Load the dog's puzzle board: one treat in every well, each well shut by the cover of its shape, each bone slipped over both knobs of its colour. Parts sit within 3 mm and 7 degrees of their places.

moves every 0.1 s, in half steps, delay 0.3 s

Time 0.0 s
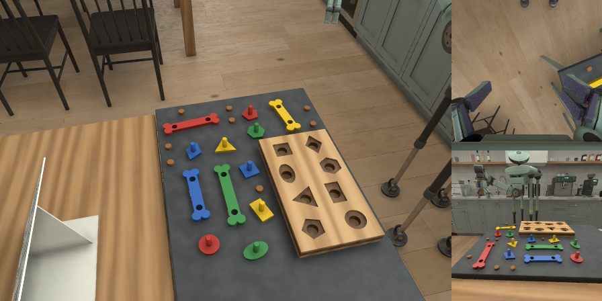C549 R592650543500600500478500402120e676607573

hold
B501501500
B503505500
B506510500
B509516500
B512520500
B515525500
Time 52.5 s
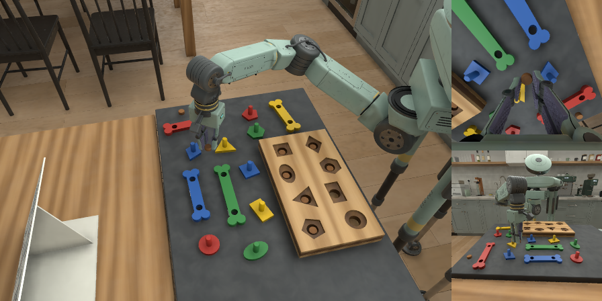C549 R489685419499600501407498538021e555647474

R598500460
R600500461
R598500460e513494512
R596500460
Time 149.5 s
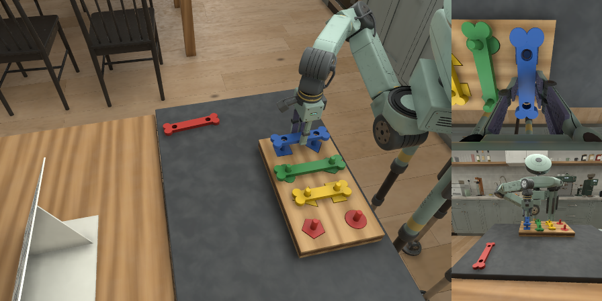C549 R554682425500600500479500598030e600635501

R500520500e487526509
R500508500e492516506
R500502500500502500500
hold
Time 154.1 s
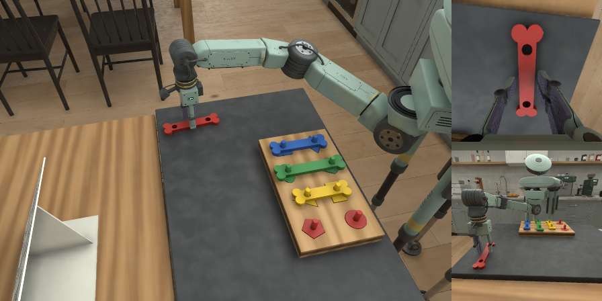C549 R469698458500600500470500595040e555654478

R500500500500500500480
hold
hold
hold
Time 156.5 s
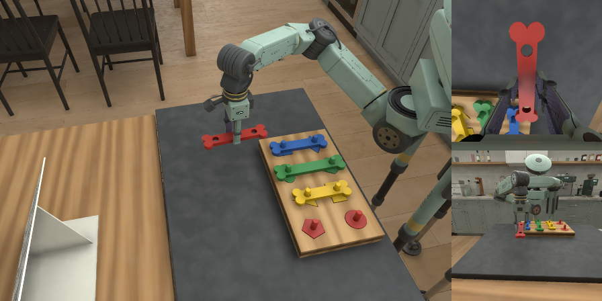C549 R507678420499600501474499597030e567639483

R575500423e470512480
R575502421499502498500e471500469
R577500421e469500463
R577500423498502499500e462506457
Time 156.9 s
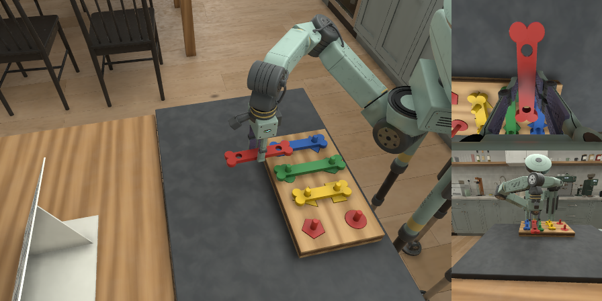C549 R524678404499600501476499597030e566636481

R574500425498502499500e464498451
R572500424e458502441
R575500423501502498500e462496434
R577500423e463496424
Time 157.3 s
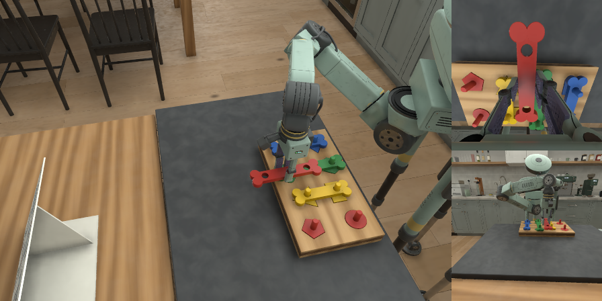C549 R540678387499600500477499597030e559636473

R572498426498502499500e463502422
R563500434e468504425
R551502448e473512433
R531506469e480516459
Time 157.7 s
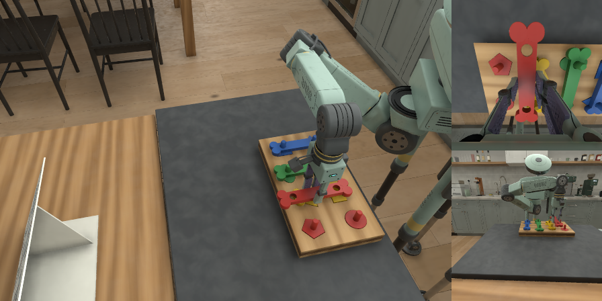C549 R557678370500600501478499598030e551635458

R509512490e491512487
R500512500e496508501
Re498506501
R500502500
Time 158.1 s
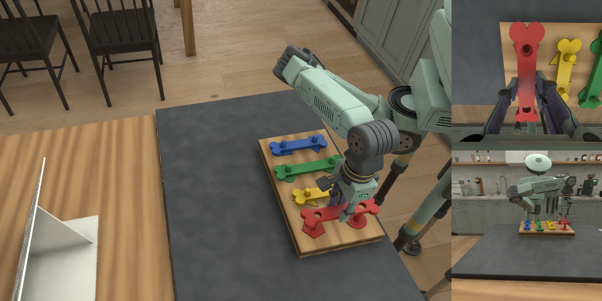C549 R568678359500600500479500598030e545637444

hold
hold
hold
R498504501500502500500
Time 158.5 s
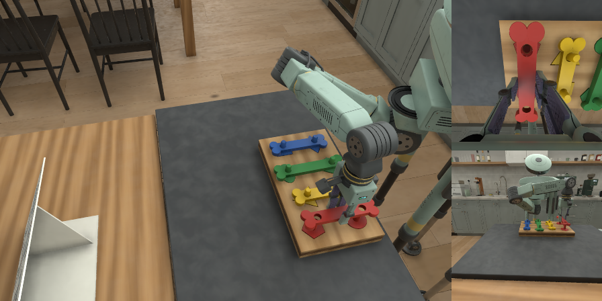C549 R568680359500600500479500598030e545638444

R498510501
R498514499
R498518499
R500530500
R500540500
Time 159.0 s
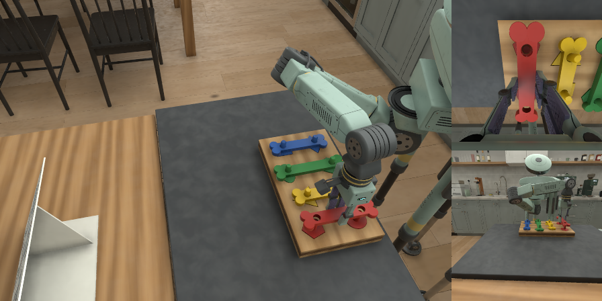C549 R568682359500600500480500598030e545638444

R500532500
R500520500
hold
R500502500
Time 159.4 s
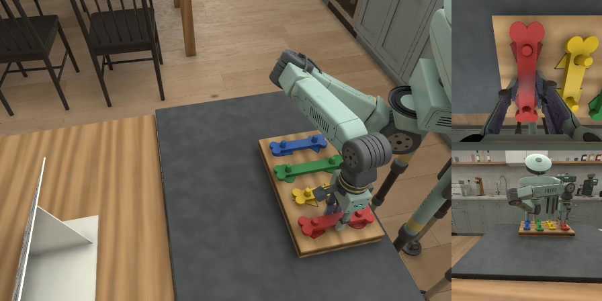C549 R568689359500600500480500598030e544640445

hold
hold
R500502500500500500510
hold
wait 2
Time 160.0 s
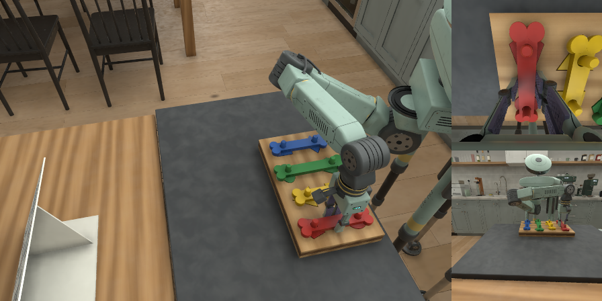C549 R568690359500600500480500598030e543641445

R500488500
R500468500
R501444502500500500539
R503422503e512472495
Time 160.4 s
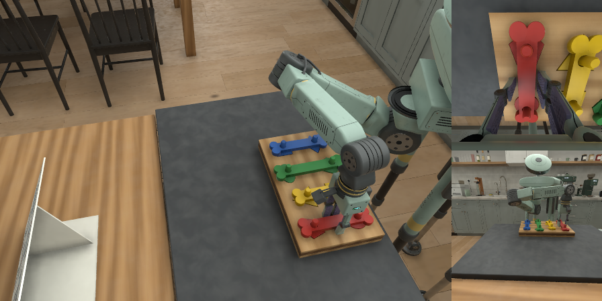C549 R568690359500600500480500598040e543642445

R509414511e515470498
R520418524e519470507
R533426538
R543438549
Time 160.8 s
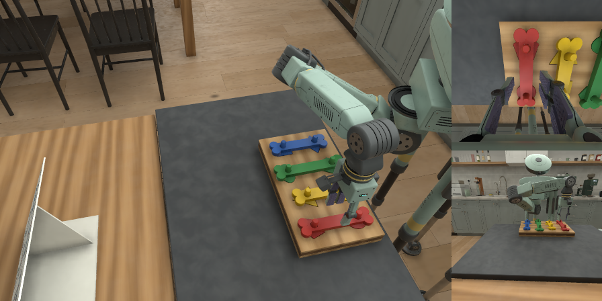C549 R568676359500600500480500598051e545637445

R541454548
R529470537
R517484521
R508494508
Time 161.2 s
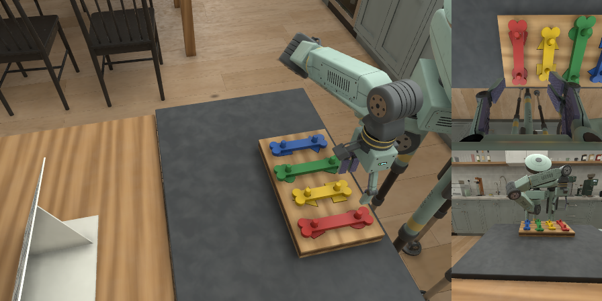C549 R576661368500600499480501598079e550631449

hold
hold
hold
hold
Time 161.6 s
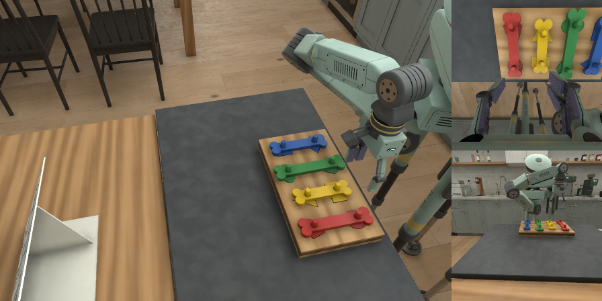C549 R579658372500600500480500598079e552629452

hold
hold
hold
hold
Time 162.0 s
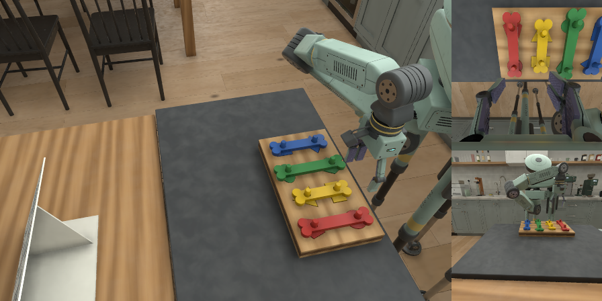C549 R579658372500600500480500598079e552629452

hold
hold
hold
hold
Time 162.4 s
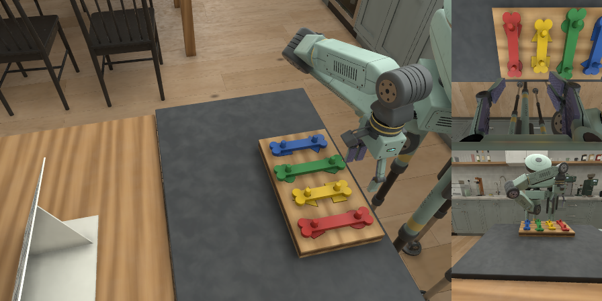C549 R579658372500600500480500598079e552629452

done
